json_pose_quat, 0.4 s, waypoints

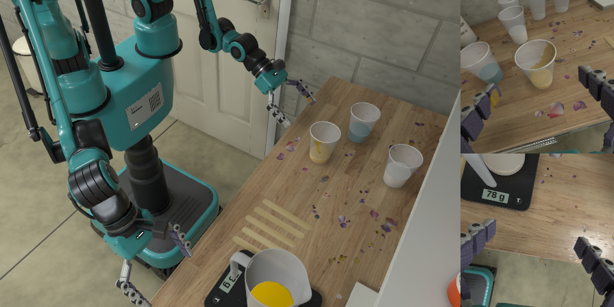R 631 -481 122, 50 0 -87, -1 -100 0, 116. L 636 107 125, 86 -10 -50, -12 -99 0, 115. Camera 908 -674 844, -37 56 -74, 83 55 0
{"right": {"position": [0.631, -0.481, 0.122], "rotation": [0.001, -0.966, 0.006, -0.260], "gripper": 0.116}, "left": {"position": [0.636, 0.107, 0.125], "rotation": [0.029, 0.865, -0.054, 0.498], "gripper": 0.115}}

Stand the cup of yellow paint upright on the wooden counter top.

{"right": {"position": [0.631, -0.481, 0.121]}, "left": {"position": [0.625, 0.108, 0.136], "rotation": [0.030, 0.864, -0.053, 0.500]}}
